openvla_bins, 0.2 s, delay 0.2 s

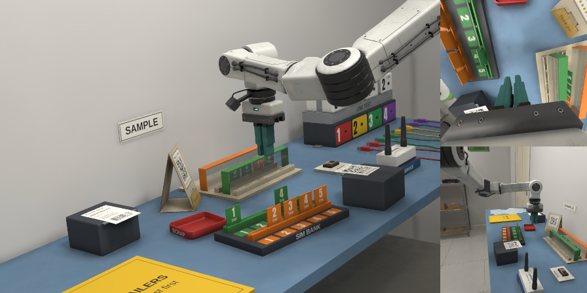R 111 9 1789, 9 97 25, -72 -11 68, 9. Base. Camera 607, -8 -96 -25

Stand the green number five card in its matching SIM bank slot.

111 123 163 126 124 128 26 128 128 128
